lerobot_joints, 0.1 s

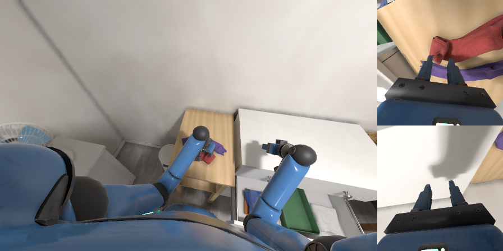R joints 23 5 129 13 -101 -16, 507 -342 456, 59 0 -81, 1 100 0, 44. L joints -29 12 109 10 -108 8, 458 -30 369, 11 -24 -96, 42 89 -17, 37. Torso joints 697. Base. Head 11 52. Camera 104 15 1054, 61 12 -78, 20 -98 0
{"right_j1.pos": 23.0, "right_j2.pos": 5.2, "right_j3.pos": 129.5, "right_j4.pos": 13.2, "right_j5.pos": -100.6, "right_j6.pos": -16.1, "right_grip.pos": 46, "left_j1.pos": -28.5, "left_j2.pos": 11.9, "left_j3.pos": 109.4, "left_j4.pos": 9.7, "left_j5.pos": -108.5, "left_j6.pos": 8.4, "left_grip.pos": 39, "t1.pos": 697.1, "forward.pos": 0.0, "left.pos": 0.0, "turn_left.pos": 0.0, "pan.pos": 11.5, "tilt.pos": 51.6}

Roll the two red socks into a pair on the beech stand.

{"right_j1.pos": 22.9, "right_j2.pos": 5.2, "right_j3.pos": 129.5, "right_j4.pos": 13.2, "right_j5.pos": -100.6, "right_j6.pos": -16.0, "right_grip.pos": 46, "left_j1.pos": -32.9, "left_j2.pos": 11.9, "left_j3.pos": 109.7, "left_j4.pos": 3.0, "left_j5.pos": -108.4, "left_j6.pos": 11.4, "left_grip.pos": 39, "t1.pos": 697.1, "forward.pos": -0.1, "left.pos": 0.0, "turn_left.pos": 0.0, "pan.pos": 11.5, "tilt.pos": 51.6}
